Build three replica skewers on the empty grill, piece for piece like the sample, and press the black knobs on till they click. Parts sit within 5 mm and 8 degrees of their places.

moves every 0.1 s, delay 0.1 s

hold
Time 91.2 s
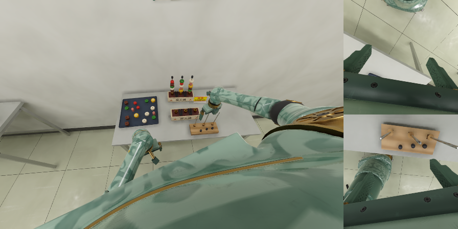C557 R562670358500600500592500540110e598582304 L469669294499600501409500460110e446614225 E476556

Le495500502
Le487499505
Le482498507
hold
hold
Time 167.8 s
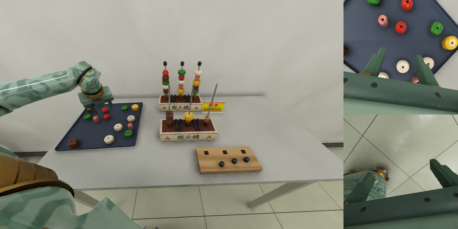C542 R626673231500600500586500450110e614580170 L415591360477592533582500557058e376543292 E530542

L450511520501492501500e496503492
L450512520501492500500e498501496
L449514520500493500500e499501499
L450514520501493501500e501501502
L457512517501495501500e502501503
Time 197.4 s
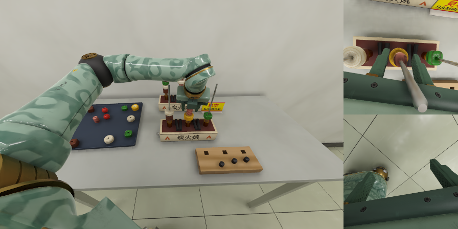C542 R626673231500600500586500450110e613580170 L520580346506591540599500486045e445534334 E530542

L494491467
L489493474500499500500
L481494486
L466494498499497500500
L454494506499496500500
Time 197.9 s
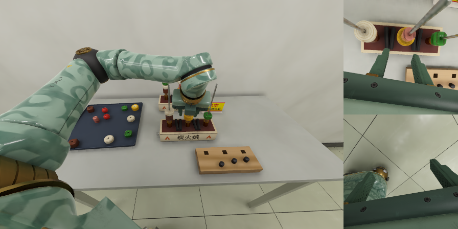C542 R626674231500600500586500450110e613580170 L515576334506591541599500486045e443530334 E530542

L447495511500496500500
L446497514500495501500
L447499517499495501500
L448500518499494501500
L447502519500494500500
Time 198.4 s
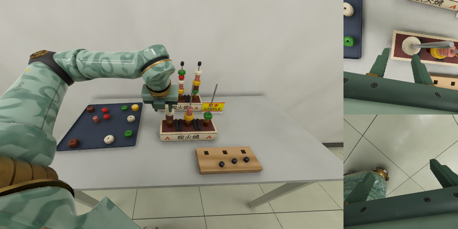C542 R626674231500600500586500450110e613580170 L489574340503591540600500494045e416531328 E530542

L448503519500494500500
L448504520500494501500
L448505520500493501500
L449507520501493500500
L450508521501493500500
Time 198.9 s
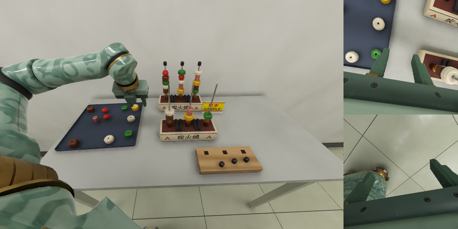C542 R626674231500600500586500450110e614580170 L462576351498592540600500505045e393537314 E530542

L450509521500493501500
L450509521500493501500
L450510521500493500500
L450511522501493500500
L451512522501494500500
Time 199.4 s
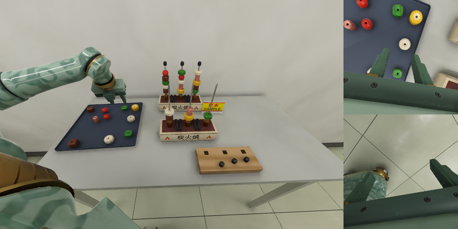C542 R626674231500600500586500450110e613580170 L435581363493592540598500518045e380541300 E530542

L452513522500494500500
L451514522500493501500
Re500500501 L452514523501494501500e497505494
L453515522501494500500
L454515523501494500500
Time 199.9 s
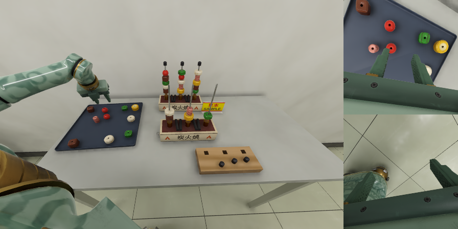C542 R626674231500600500586500450110e614580170 L409589375488592538596500529045e376543293 E530542

L453516522500495500500
L453515523500495500500
L454514523501495501500
L456512521501496501500
L465507517501497500500
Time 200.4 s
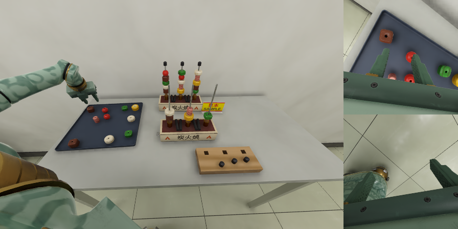C542 R626674231500600500586500450110e614580170 L384597387485592537592500538045e378543295 E530542

L477502511
L489500506
hold
hold
hold
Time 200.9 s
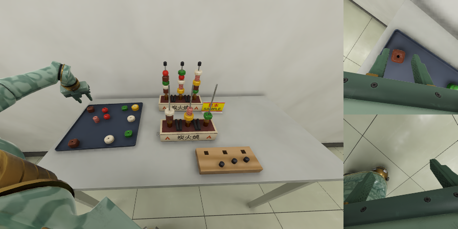C542 R626674231500600500586500450110e614580170 L373599392484591537591500541045e380543299 E530542

hold
hold
L501499500
L501499501
L501499501
hold
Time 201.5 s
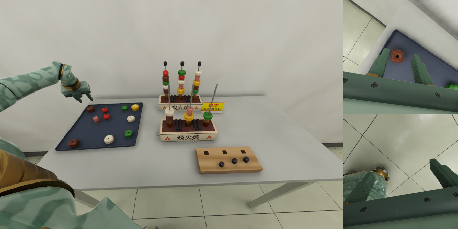C542 R626674231500600500586500450110e614580171 L374599392484591537591500541045e380543299 E530542

hold
L499505499500500500508
L498513498500501500500
L498524498500502500500
L498530499500502500500
L498527499
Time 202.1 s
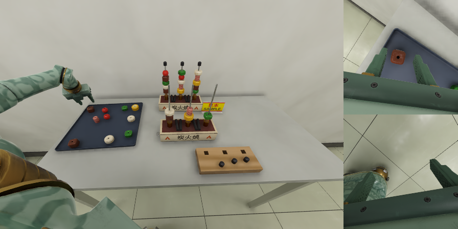C542 R626674231500600500586500450110e614580171 L373605392484591537592500539053e380543300 E530542

L499518499
L500508499
L500502500
hold
hold
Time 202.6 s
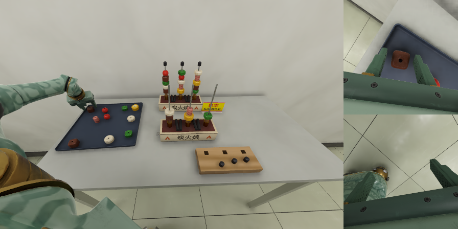C542 R626674231500600500586500450110e614580171 L373613392485591537592500538053e381544301 E530542

L500499499500500500477
hold
hold
hold
L500498500
L500491500500500500495
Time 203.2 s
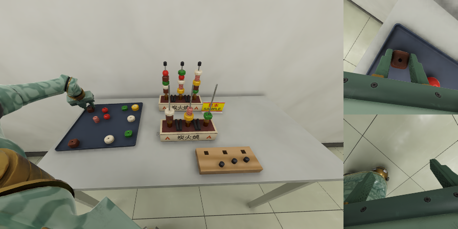C542 R626674231500600500586500450110e614580170 L373613392485591537592500538033e381544301 E530542

L501481499
L507473498500501500500
L515470496
L529470492500502500500
L541471488500502500500
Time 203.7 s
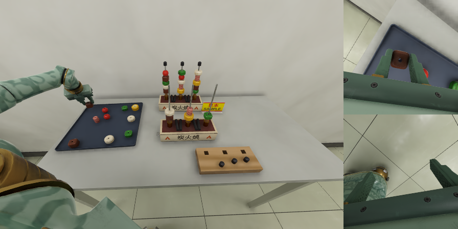C542 R626674231500600500586500450110e614580171 L377602391485591538593500538033e380543298 E530542

L548473486500503500500
L550475486499503500500
L551477487499503500500
L552478487499503500500
L552479486499503500500
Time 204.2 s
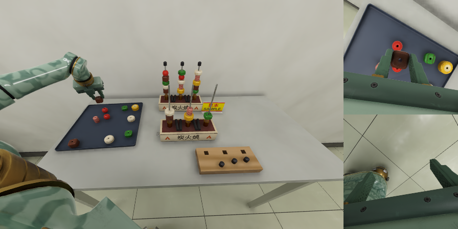C542 R626674231500600500586500450110e614580170 L403588384486591539594500533033e378542296 E530542

L552479486500503499500
L553479486500504499500
L553479487499504500500
Re500500499 L553478487499504500500e518492523
L553478487500504500500e520488523
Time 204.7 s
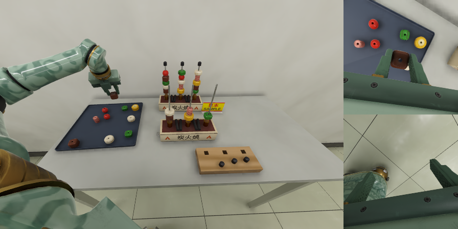C542 R626674231500600500586500450110e614580171 L430577376489591539596500527033e383540304 E530542

L551477487500504500500
L551478486499504500500
L551477487499504499500
L551477487500504499500
L550477487500503500500
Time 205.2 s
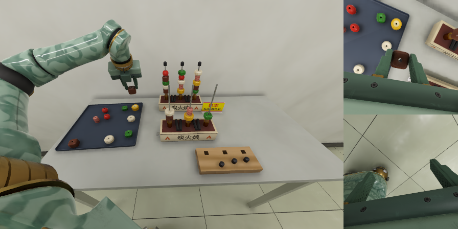C542 R626674231500600500586500450110e613580170 L457565369492591540598500520033e396534316 E530542

L551477487500503500500
L552477487500504500500
L551478486500504500500
L550478486500504500500
L551478486500504499500e543478508
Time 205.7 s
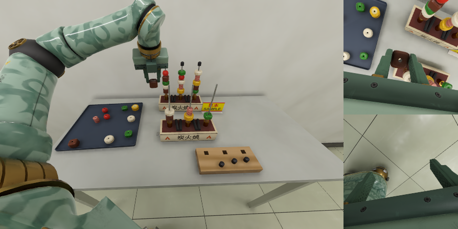C542 R626674231500600500586500450110e613581170 L484553362494591540599501514033e416524327 E530542

L551479486500503499500e544473503
L551480485500503500500
L552482484500503500500
L552485483500504499500
L552488482501503499500
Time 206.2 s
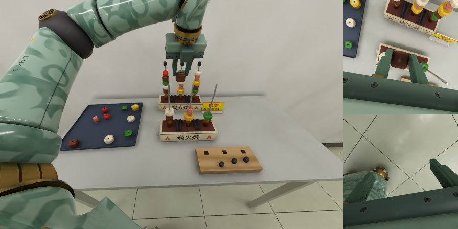C542 R626674231500600500586500450110e613580171 L511543354496592540600501509033e441512329 E530542

L552491481501503499500
L552497479
L548502480500503499500
L537505484
L524506489
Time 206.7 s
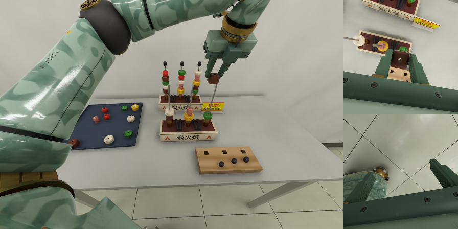C542 R626674231500600500586500450110e613580170 L538541344498591540600500504033e466508324 E530542

L511504494
L503501498
hold
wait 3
L498499499
hold
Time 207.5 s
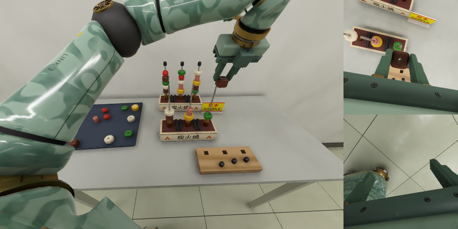C542 R626674231500600500586500450110e613580170 L542543341499591540600500503033e472509322 E530542

hold
L500500499
hold
L500500500
L499499507
L499500514
L499501516
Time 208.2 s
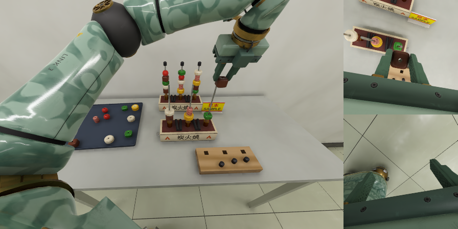C542 R626674231500600500586500450110e613580171 L542543342499591540600500503033e472509322 E530542

L500502514
L500502508
L500503503
L499506500
L499509500
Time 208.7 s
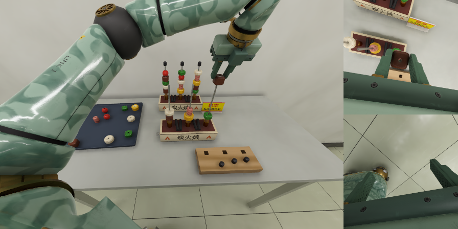C542 R626674231500600500586500450110e613580170 L542544348499591540600500503033e472511323 E530542

L499512500
L500516499
L499522499
L499528500
L499534500
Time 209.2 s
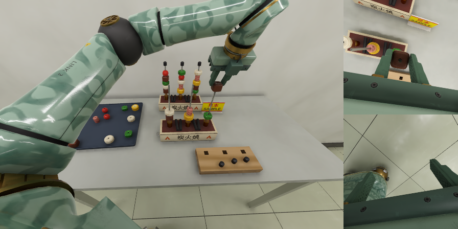C542 R626674231500600500586500450110e613580170 L542552348499591541600500503033e471515325 E530542

L500538499
L499541499
L499541500
L499534500
L500527499
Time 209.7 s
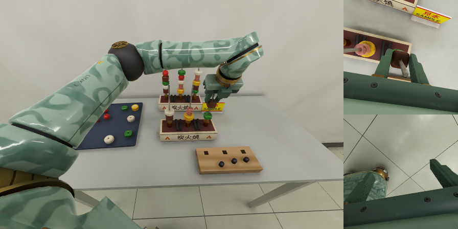C542 R626674231500600500586500450110e613580170 L542572348499591540600500503033e470528329 E530542

L500518499
L499513499
L499506500
L499502500500500501500
hold
